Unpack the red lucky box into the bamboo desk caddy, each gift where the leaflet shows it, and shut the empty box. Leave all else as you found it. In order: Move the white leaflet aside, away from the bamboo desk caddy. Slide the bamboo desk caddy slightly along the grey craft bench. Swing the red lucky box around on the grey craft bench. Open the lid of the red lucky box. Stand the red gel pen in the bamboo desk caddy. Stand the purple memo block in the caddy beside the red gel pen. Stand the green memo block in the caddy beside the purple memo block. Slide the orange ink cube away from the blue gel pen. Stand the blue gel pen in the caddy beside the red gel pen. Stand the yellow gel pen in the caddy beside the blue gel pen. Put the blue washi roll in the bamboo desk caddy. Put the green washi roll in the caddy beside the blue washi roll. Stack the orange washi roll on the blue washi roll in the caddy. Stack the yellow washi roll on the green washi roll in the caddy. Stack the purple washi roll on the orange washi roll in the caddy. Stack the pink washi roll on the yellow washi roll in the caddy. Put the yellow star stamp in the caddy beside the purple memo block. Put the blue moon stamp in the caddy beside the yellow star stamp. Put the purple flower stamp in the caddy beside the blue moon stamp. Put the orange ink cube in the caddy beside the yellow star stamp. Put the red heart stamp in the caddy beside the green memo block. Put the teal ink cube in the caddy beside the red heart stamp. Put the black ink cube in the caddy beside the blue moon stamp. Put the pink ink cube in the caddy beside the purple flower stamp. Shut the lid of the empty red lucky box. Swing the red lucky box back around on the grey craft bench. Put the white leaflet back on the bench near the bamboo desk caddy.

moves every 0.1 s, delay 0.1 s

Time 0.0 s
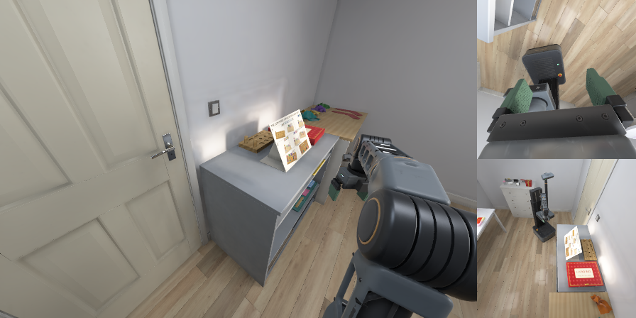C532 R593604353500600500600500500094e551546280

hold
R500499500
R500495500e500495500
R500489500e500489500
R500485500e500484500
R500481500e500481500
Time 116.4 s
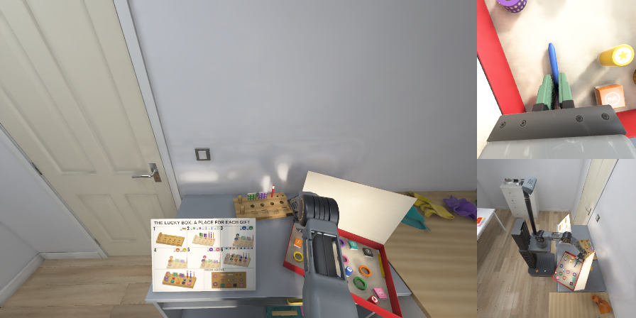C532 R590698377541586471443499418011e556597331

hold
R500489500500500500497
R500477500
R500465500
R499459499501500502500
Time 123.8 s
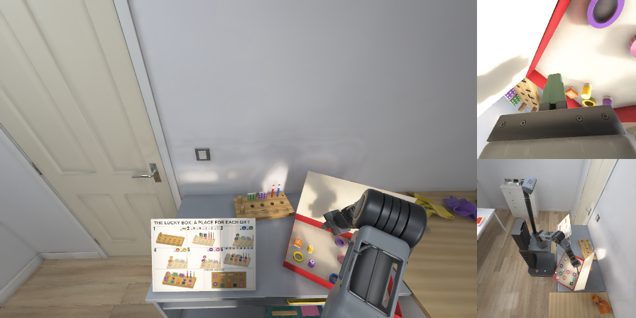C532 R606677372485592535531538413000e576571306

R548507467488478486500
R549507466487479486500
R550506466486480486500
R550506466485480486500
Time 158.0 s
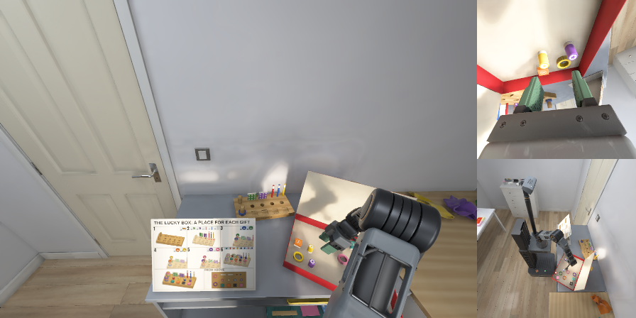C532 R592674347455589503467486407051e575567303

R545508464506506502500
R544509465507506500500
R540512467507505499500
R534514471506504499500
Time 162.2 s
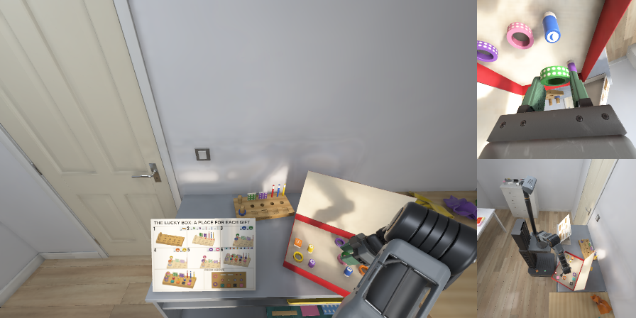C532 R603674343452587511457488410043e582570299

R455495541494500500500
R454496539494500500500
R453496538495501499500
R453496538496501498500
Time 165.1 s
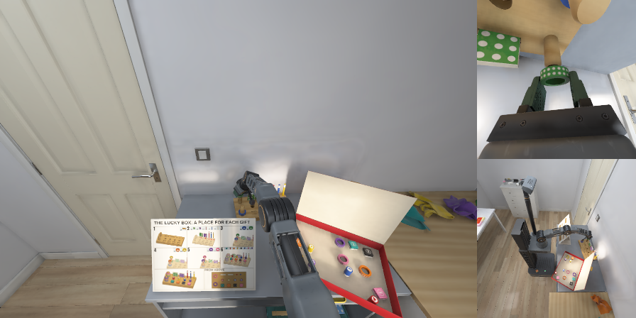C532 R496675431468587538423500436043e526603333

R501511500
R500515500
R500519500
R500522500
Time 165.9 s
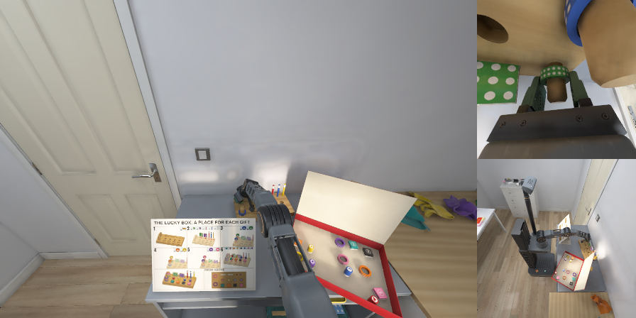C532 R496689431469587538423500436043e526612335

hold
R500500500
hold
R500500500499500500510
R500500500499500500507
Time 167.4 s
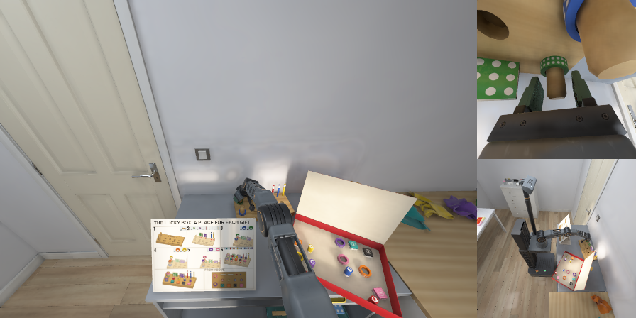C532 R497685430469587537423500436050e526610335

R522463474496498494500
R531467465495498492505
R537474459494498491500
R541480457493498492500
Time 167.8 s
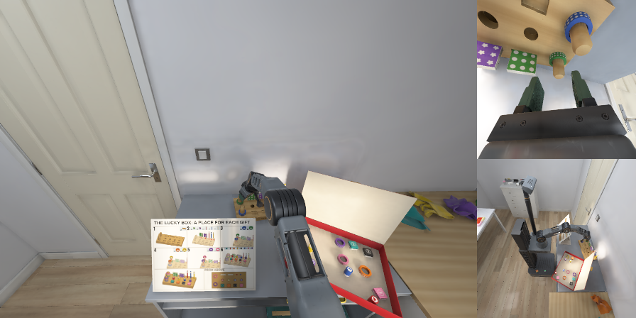C532 R507670418476592532425504434050e529588329

R544487458493498493500
R546491460493499493500
R549496461493501494500
R551499463493502495500
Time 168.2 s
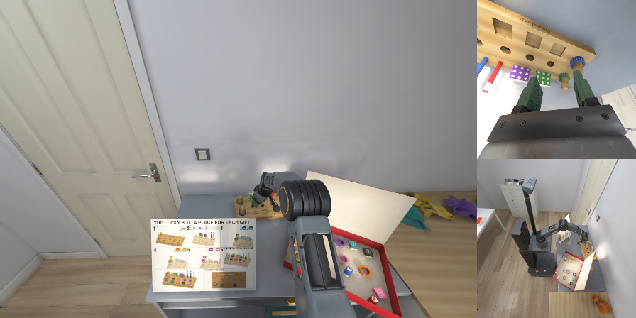C532 R526664401485596523427505432055e536571319

R552501465494502496500
R552503467494502497500
R553505468494504497500
R554507469494505497500
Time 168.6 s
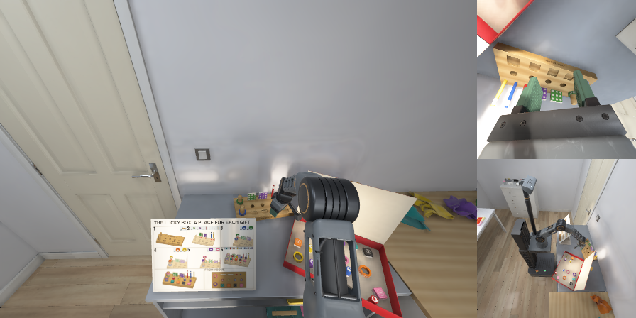C532 R551665385491599514424503435055e546563311

R553508469495505498500
R553508469495505499500
R554508470495505499500
R553509470495506499500
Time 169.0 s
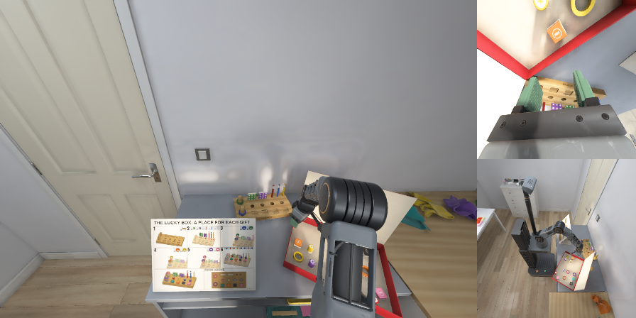C532 R571668373494599509420500440055e554562308

R553510470496507499500
R553510470497507499500
R553510470497507499500
R552509469497507499500
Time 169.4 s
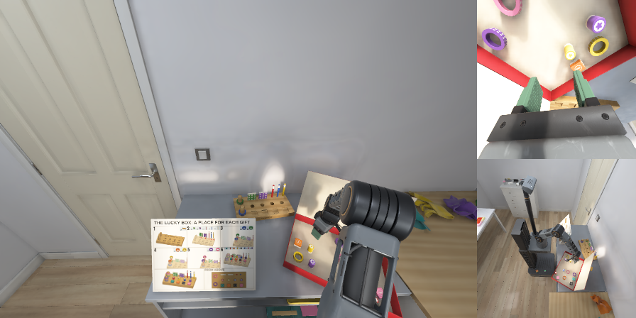C532 R593672361495600504414498449055e564563305

R552509469498507499500
R552510470498507498500
R552512469498508498500
R550513469498508498500
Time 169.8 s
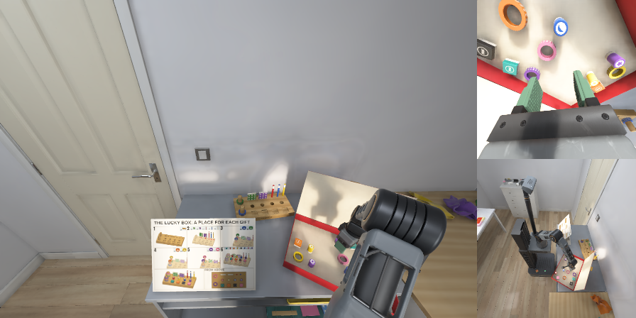C532 R615676348497600502409498458055e576566301

R546515470499507497500
R539518475499505497500
R526518483499504498500
R515517490
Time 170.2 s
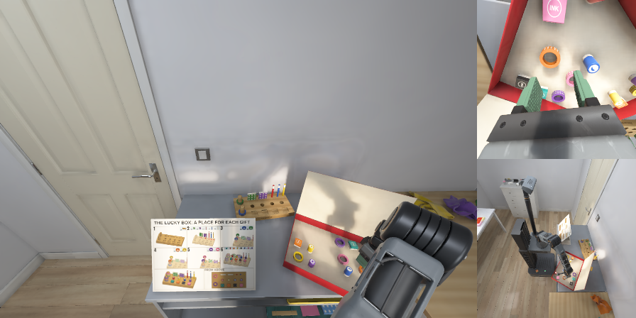C532 R634684335499600500405499467055e588574297

R506510496
R502504499
hold
hold
R499509501
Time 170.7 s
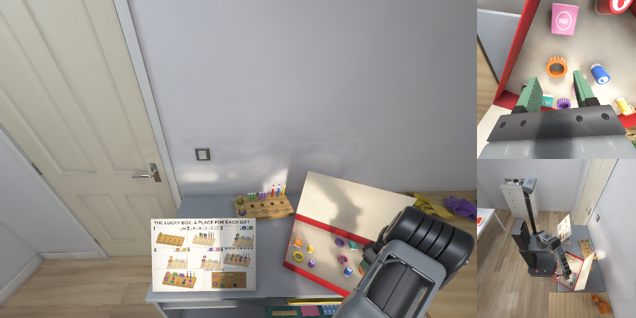C532 R636687334500600500405500468055e590576297

R499518501
R499525500499499500500
R500525500
R500521500500500500500
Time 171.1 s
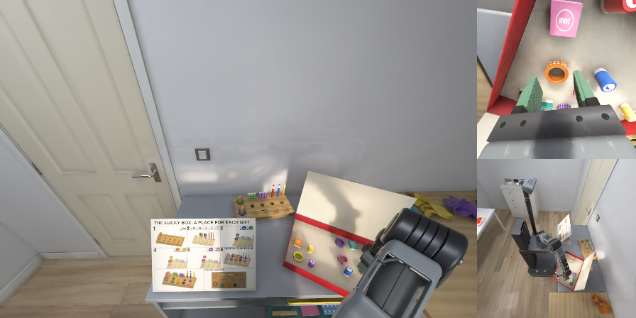C532 R636693334500600499405500467055e592580299

R500514500
R500507499
hold
hold
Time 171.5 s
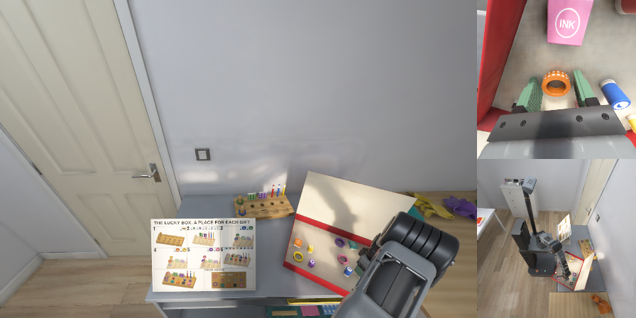C532 R636700334500600499405500468055e594584301

R500500500500500500495
hold
hold
hold
R500499500500500500495
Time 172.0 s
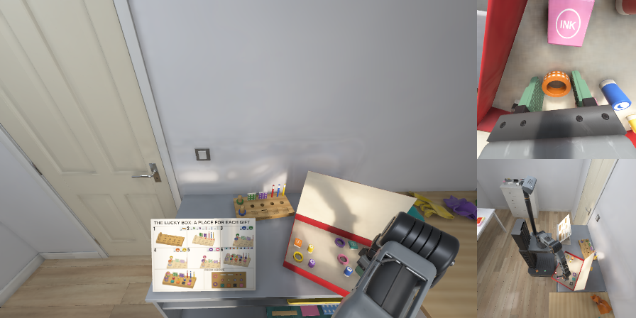C532 R636700334500600499405500468050e594584301

hold
R499500500500500500495
hold
R500500500500500500495
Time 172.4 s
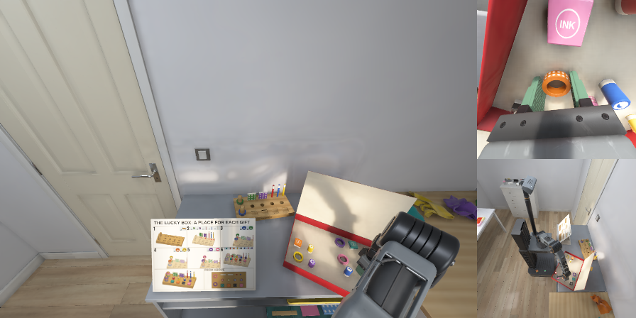C532 R636700334500600499405500468043e594584301

hold
R500500500500500500495
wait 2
R500490500
R500478500
R500466500
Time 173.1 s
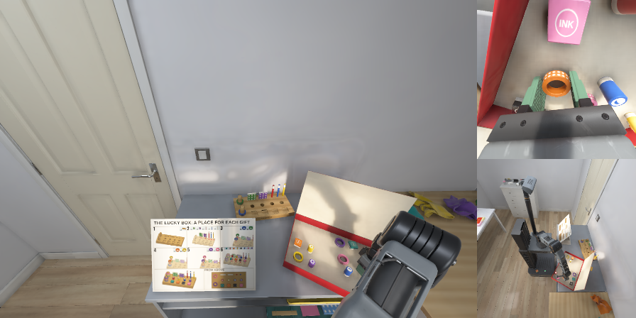C532 R636697334500600499405500467043e593583300

R498462502
R490467508499497502500
R479475516498493503500
R466482526497489504500
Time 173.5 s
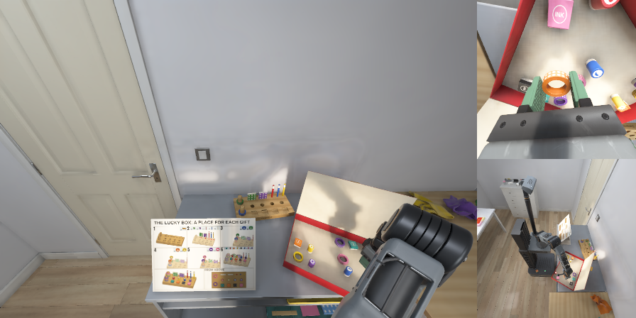C532 R631681338498600498407498463043e586573298

R457485533496486504500
R451488535496484504500
R449490534496483504500
R447493532497483504500
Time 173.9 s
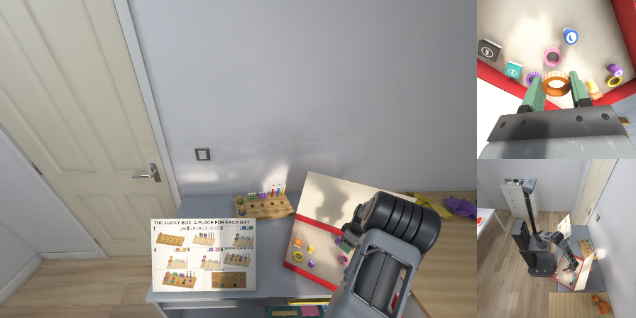C532 R614676350495600492416491446043e578570303

R447493532497484504500
R446494531497484504500
R446494531498483503500
R446495530499483502500
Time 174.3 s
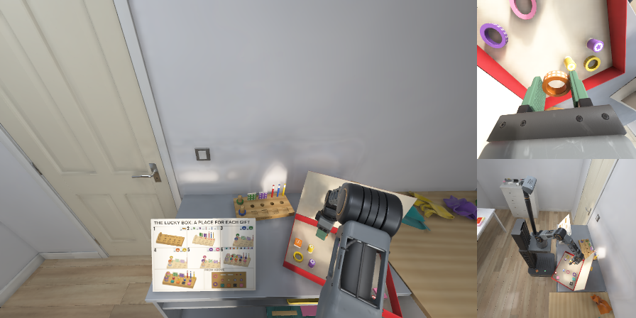C532 R588673365493599485436484425043e564570312

R446495529499484502500
R446495529500484502500
R445496530501484502500
R445496530501484501500
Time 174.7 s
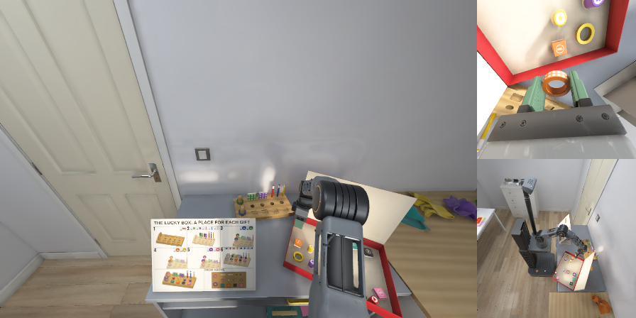C532 R564671378494598483456482412043e553572318

R445497529502484501500
R445497529503484501500
R445497528504484501500
R445498528505484501500
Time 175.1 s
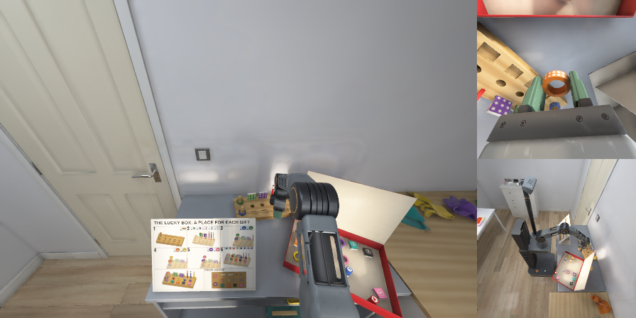C532 R544670388497599485476485404043e544576323

R445499528506484501500
R444500528506484500500
R444502527506484500500
R448507524506485500500
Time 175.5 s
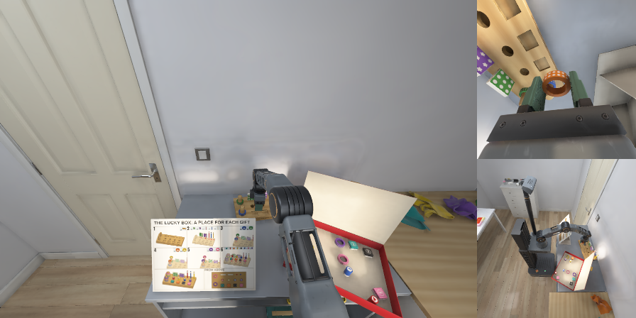C532 R519669400500600492500492400043e532583327

R455511520506487500500
R469515514505491500500
R483517508503496501500
R495512503
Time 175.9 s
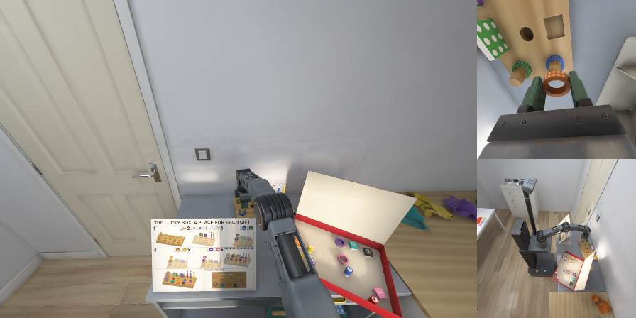C532 R503674407501600499516499401043e522594330

R500504501501499500500
hold
R500500500500500500500
hold
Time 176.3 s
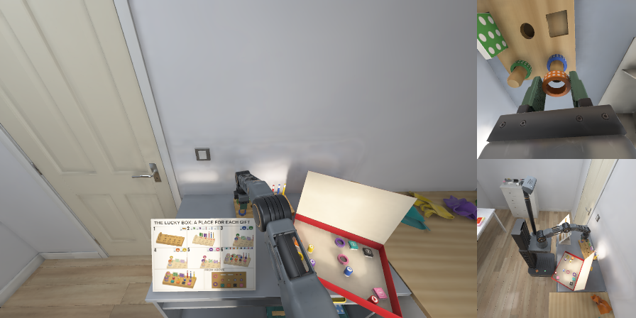C532 R502676408500600500517500401043e521597331

hold
R500503500
R499506500
R499510500
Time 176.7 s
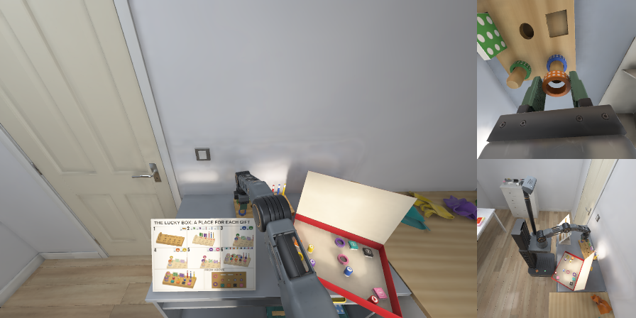C532 R502677408500600500517500401043e521597331

R500512500
R500517500
R500520500
R500519500
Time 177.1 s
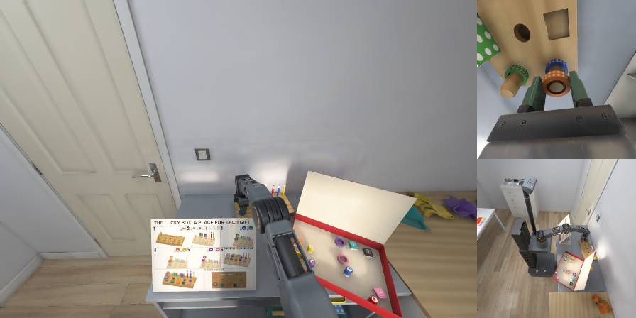C532 R501684408500600500517500401043e521600332

R500516500
R500509500
hold
hold
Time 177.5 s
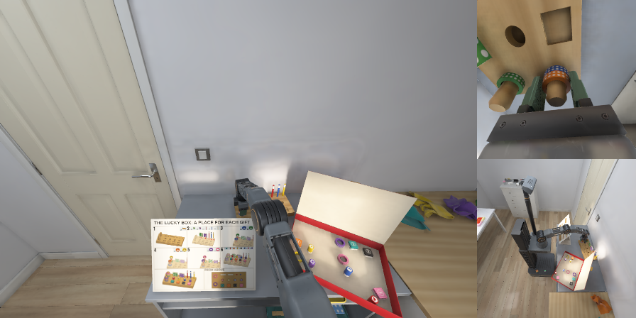C532 R501689408500600500517500401043e521605333

R500500500500500499510
R500500500500500499508
hold
hold
hold
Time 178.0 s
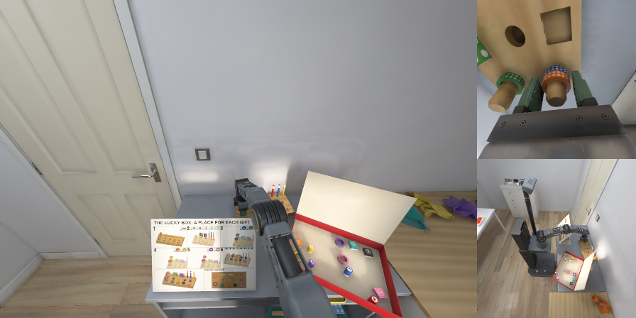C532 R501689408501600500517500401052e520605333

hold
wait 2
R500490500
R501479500
R503469498503502498500
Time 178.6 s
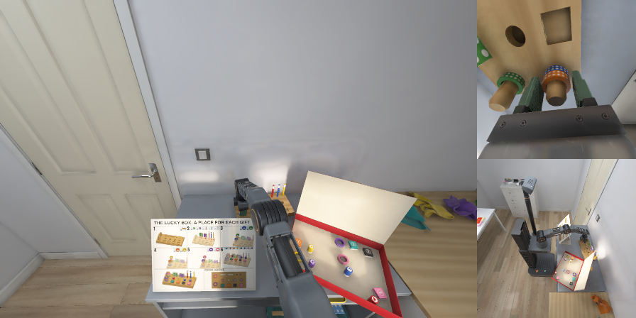C532 R501686408501600500517500401051e521602332

R508465495505504496504
R517470487506507494500
R528482478505510492500
R539492468501511490500
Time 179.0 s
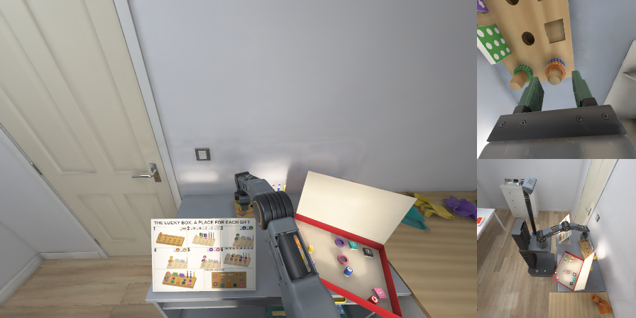C532 R507674404508599507509506401055e522584326

R546498461496511490500
R549502457493511491500
R549504456492511491500
R548504456492511491500
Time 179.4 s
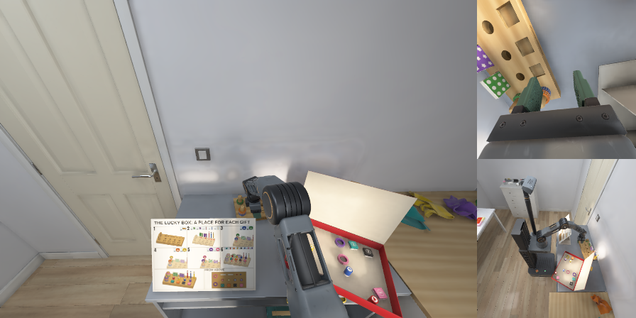C532 R524673390521598501496502400055e527575321

R548504456493512491500
R548504456494512491500
R548504456495512491500
R547505457497512491500
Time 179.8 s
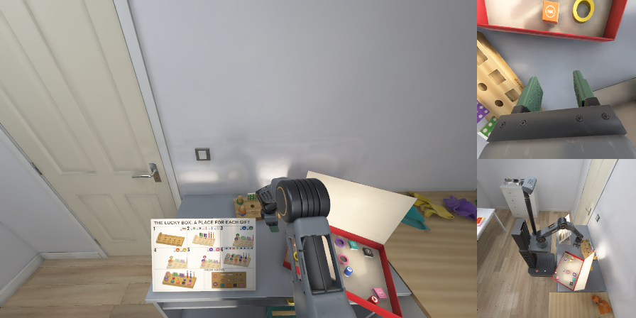C532 R547675369533593486477494403055e536567315

R547507457499512492500
R543512460500511493500
R536516466501509494500
R524519478501506496500
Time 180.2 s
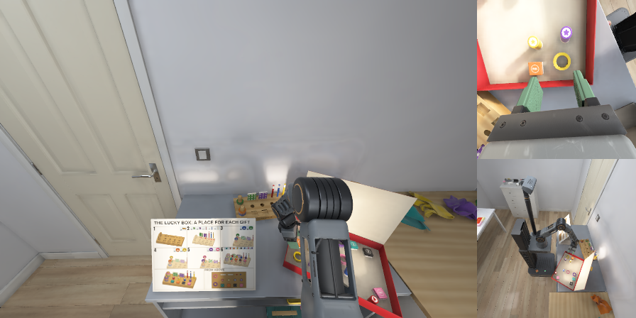C532 R565678351540589480460497408055e543564313

R512519488501504498500
R505512495
hold
R500500500
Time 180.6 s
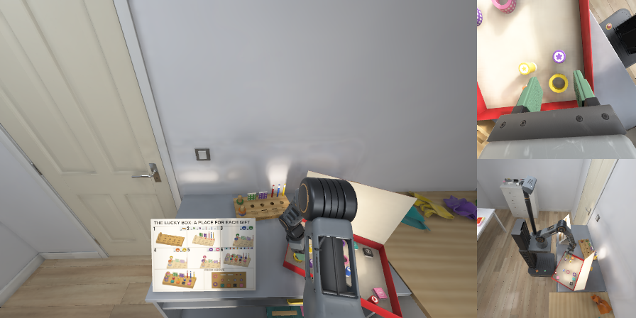C532 R571684346542588479456499410055e545567315

hold
hold
hold
R500509501500500499500
R500519501
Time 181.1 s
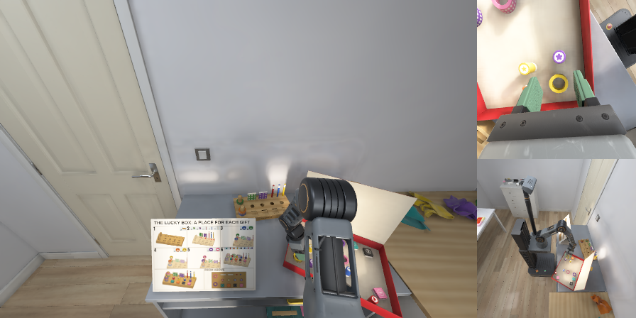C532 R570685346542588479456500410055e545568316

R500525501
R500525500500501500500
R500520500
R500514500
